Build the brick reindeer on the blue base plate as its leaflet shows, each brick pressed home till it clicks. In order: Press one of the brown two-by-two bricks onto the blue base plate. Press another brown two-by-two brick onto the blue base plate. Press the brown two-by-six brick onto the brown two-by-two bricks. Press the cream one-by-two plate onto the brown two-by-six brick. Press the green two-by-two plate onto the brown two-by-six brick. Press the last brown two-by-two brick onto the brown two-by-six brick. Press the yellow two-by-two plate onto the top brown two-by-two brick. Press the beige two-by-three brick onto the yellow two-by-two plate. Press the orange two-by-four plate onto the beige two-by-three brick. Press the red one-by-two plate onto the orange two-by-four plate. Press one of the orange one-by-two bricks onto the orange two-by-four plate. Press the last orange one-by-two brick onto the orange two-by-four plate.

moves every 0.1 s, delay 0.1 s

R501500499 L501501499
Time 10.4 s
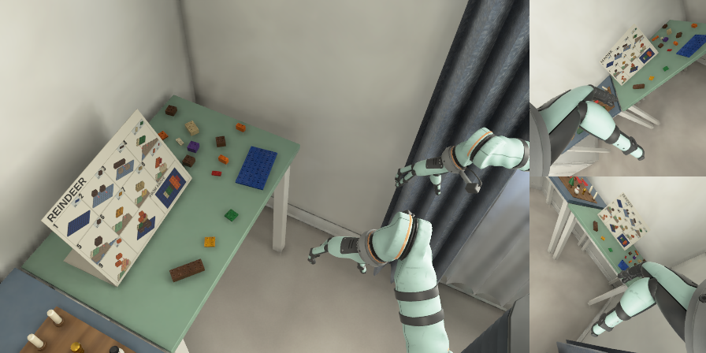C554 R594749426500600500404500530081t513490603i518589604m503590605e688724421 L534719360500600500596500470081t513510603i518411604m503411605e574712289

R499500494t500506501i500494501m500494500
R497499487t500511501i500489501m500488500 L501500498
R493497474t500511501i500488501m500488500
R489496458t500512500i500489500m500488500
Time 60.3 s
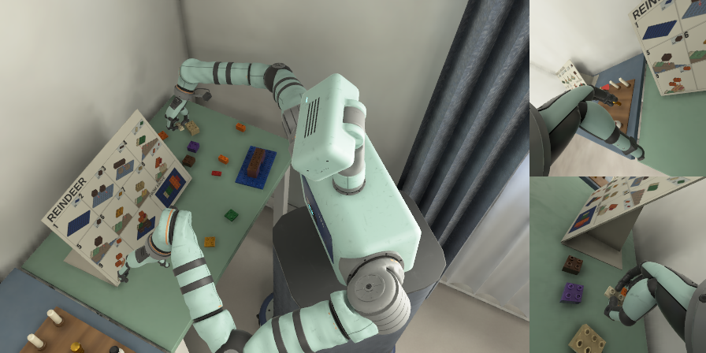C554 R430803527507600496419503441006t515526590i516549591m505538553e515749524 L426765379501600500596499526081t513510603i518411604m503411605e484748323

B475532446
R504497497500500501500 B472535442
B473533444
B478527454
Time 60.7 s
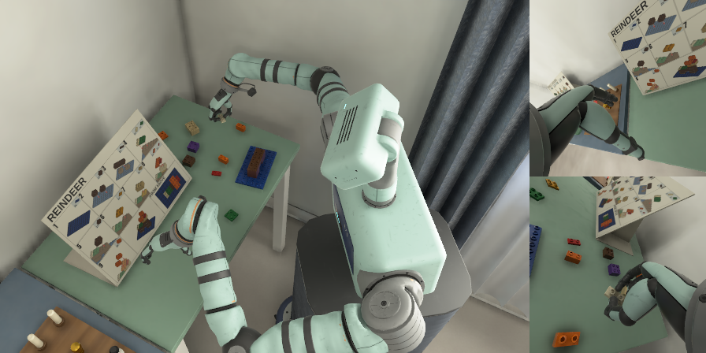C554 R470801534505600495410502456006t515526590i516549591m505538553e551749518 L442763389500600500600500510081t513510603i518411604m503411605e487748325

B486518470
B494507487
hold
hold
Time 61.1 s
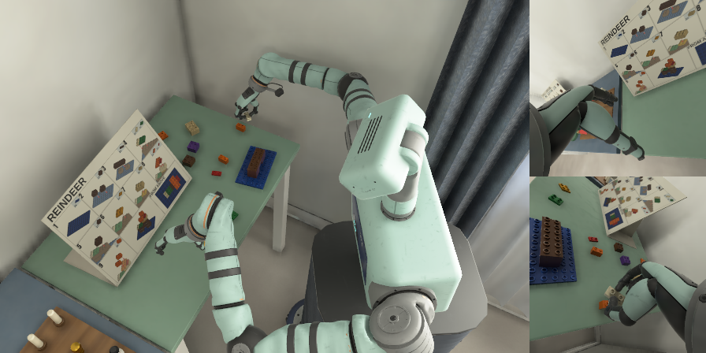C554 R481802536505600495408503461006t515526590i516549591m505538553e562749514 L445764392500600500600500504081t513510603i518411604m503411605e488747326

hold
hold
hold
hold
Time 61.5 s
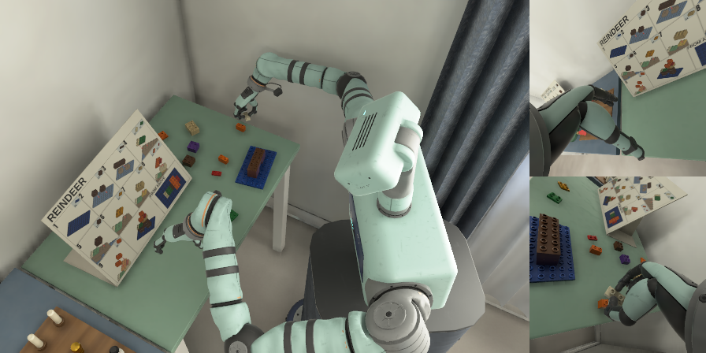C554 R481802536505600495408503461006t515526590i516549591m505538553e562749514 L445764392500600500600500504081t513510603i518411604m503411605e488748325

hold
hold
hold
R502499491500496500500
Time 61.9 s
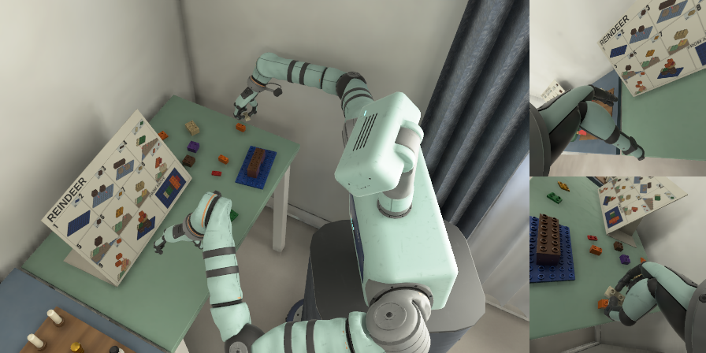C554 R481802536505600495408503461006t515526590i516549591m505538553e562749514 L445764393500600500600500504081t513510603i518411604m503411605e488748326

R503499481500491499500
R505499467500484498500
R506498454499478498500
R507498447499474498500
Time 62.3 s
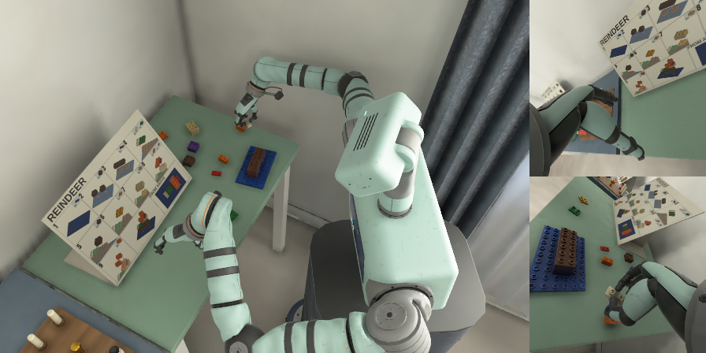C554 R483802522508600496420505441006t515526590i516549591m505538553e563749515 L445764392500600500600500504081t513510603i518411604m503411605e488748326

R508498445499472497500
R508497443499472497500
R507499444499473497500
R506504450500475497500t499506498i501494497
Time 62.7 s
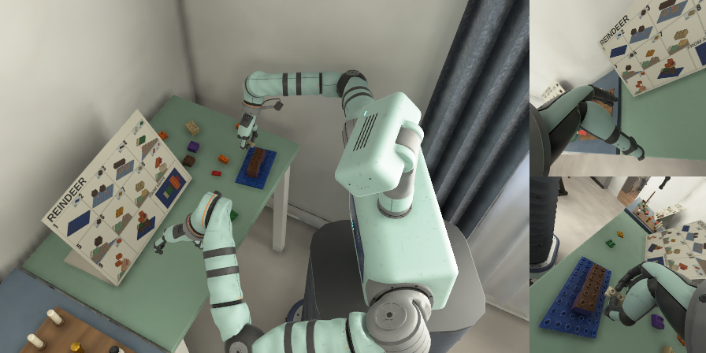C554 R485801498513599501451507413005t515526590i516549591m505538553e561748515 L445764392500600500600500504081t513510603i518411604m503411605e488748326

R506509460500478497500
R504513475499487498500
R502513489499495500500
R502508497
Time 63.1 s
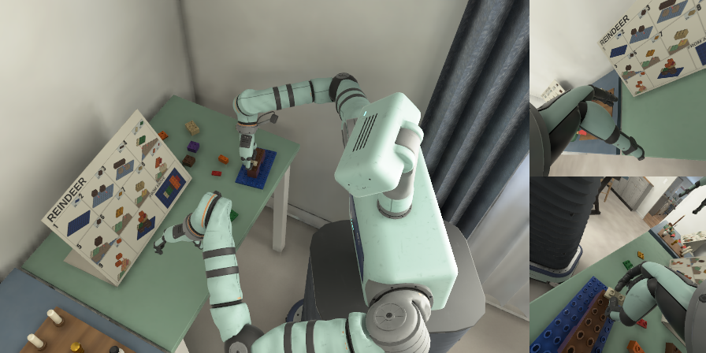C554 R487806487515599504470509405006t514525591i516549591m505538553e556751514 L445764392500600500600500504081t513510603i518411604m503411605e488748326

hold
hold
R500500499
R500500499500501499500
R500502499500502497500
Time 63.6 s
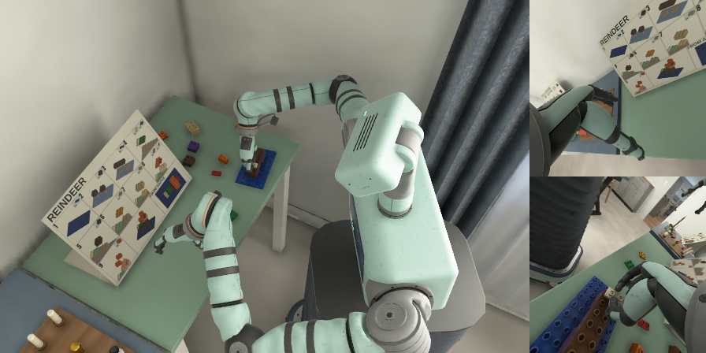C554 R487806487515599504470508405006t514525591i516549591m505538553e556751514 L445764392500600500600500504081t513510603i518411604m503411605e488748326

R500503499501503494500
R500503498501504493500
R500503498501504493500
R500503498501504493500
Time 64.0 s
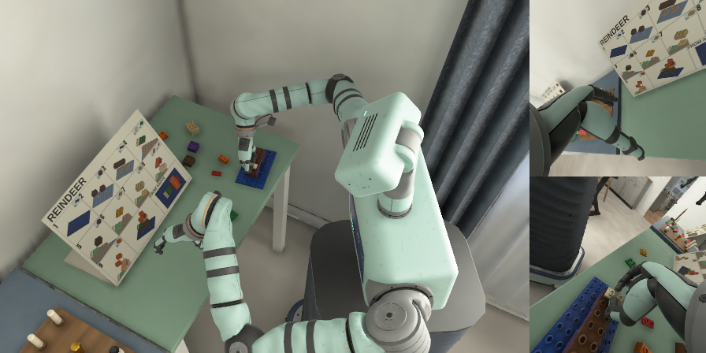C554 R487807487524597504467512407006t514525591i516549591m505538553e552750514 L445764392500600500600500504081t513510603i518411604m503411605e488748326

R500503499501504493500
R501503499500502496500
R501503499
R501504499
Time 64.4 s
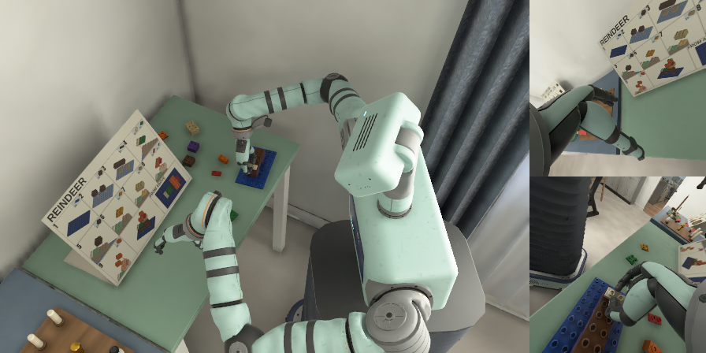C554 R487808486532595503464515408006t514525591i516549591m505538553e550750514 L445764392500600500600500504081t513510603i518411604m503411605e488748326

R501504499
hold
Rt502506497
hold
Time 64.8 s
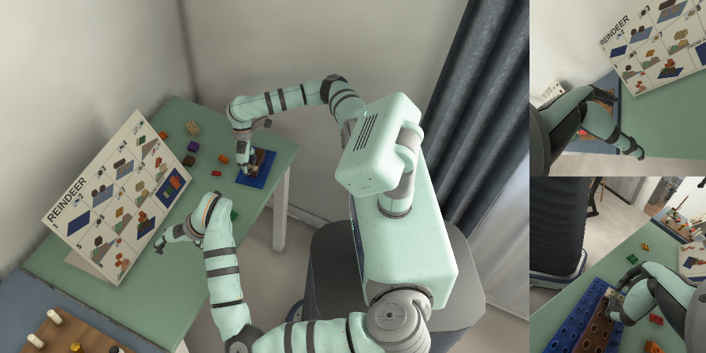C554 R487809486532595503464515408006t514525591i516549591m505538553e550751513 L445764392500600500600500504081t513510603i518411604m503411605e488748326

hold
R501503499
R501504499
R501504499
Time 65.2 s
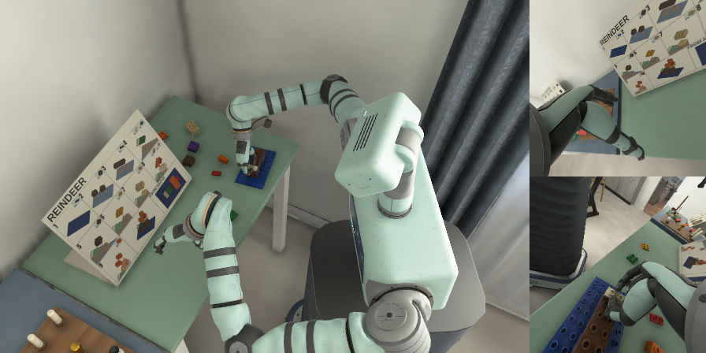C554 R487810486532595503464515408006t515525591i516549591m505538553e549751513 L445764392500600500600500504081t513510603i518411604m503411605e488748326

R501504499
R501504499
R501505499
hold
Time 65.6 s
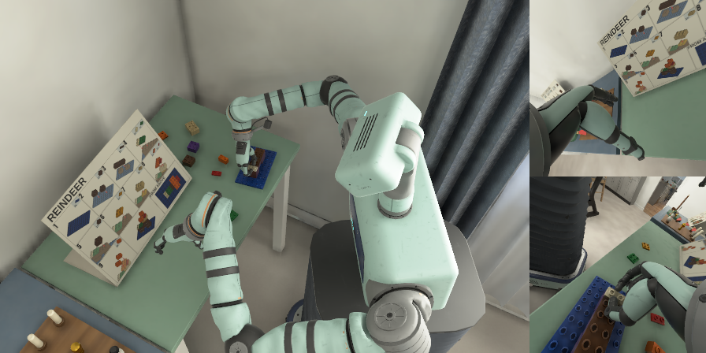C554 R487810486532595503464515408006t515525591i516549591m505538553e549751513 L445764392500600500600500504081t513510603i518411604m503411605e488747326

hold
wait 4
R501500499t500503499i500497499
R502500499t500501500i500499500
Rt500499500i500501500
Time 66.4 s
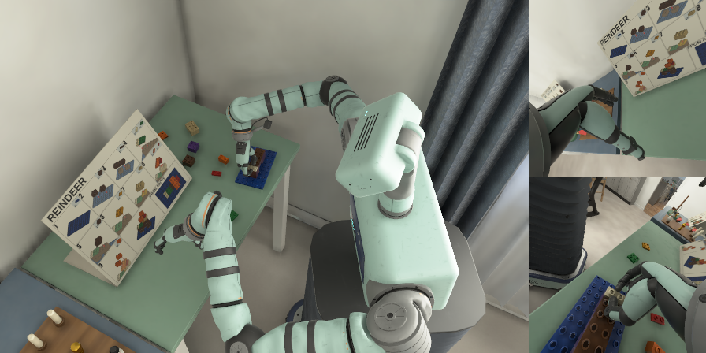C554 R487810486532595503464515408006t515525591i516549591m505538553e549751513 L445764392500600500600500504081t513510603i518411604m503411605e488748326

Rt500498500i500502500
Rt500496501i500503500
Rt500496500i500503500
Rt499492500i499510500m500499503
